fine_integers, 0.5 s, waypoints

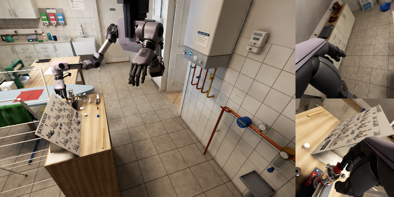R 606 -325 163, 2 5 -100, 64 76 5, 30, tips 15 24 124, 22 68 124, 5 70 125, -11 40 66, -27 38 59. L 594 424 530, 0 0 -100, -100 0 0, 96, tips 15 12 123, 26 -105 124, 5 -106 125, -16 -106 122, -40 -102 103. Base. Camera 1106 770 831, -72 -41 -57, -51 86 3
60635,-32491,16259,-10741,-29490,-888,2968,1474,2400,12427,2236,6776,12414,500,6960,12495,-1133,4025,6566,-2711,3790,5905,59416,42407,53040,-22208,22208,-37,9600,1504,1199,12308,2592,-10543,12443,500,-10620,12530,-1612,-10633,12168,-3972,-10202,10318,0,0,0

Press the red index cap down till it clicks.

60385,-32644,16442,-10675,-29341,-547,3169,1487,2379,12430,2244,7280,12672,500,6983,12493,-1135,4025,6576,-2741,3783,5874,59251,42478,52982,-22219,22208,-3,9600,1500,1194,12310,2592,-10540,12445,500,-10616,12531,-1612,-10632,12168,-3972,-10201,10319,-5,2,0
